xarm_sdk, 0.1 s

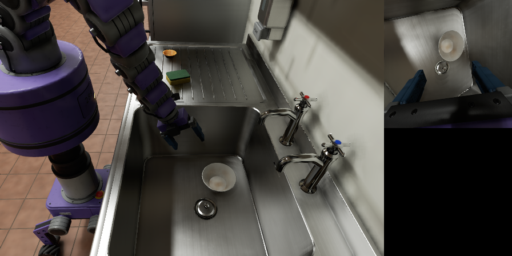R 512 -137 875, 49 -3 -87, 87 -8 49, 94. Base. Camera 460 -706 1472, 8 73 -68, 100 -6 5
arm.set_servo_cartesian([511.9, -136.8, 874.9, 150.3, -0.9, 85.4])
arm.set_gripper_position(847)
base.move(0.0, 0.0, 0.0)

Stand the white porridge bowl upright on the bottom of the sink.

arm.set_servo_cartesian([513.0, -135.5, 875.4, 150.4, -0.9, 85.5])
base.move(0.1, -0.1, 0.0)
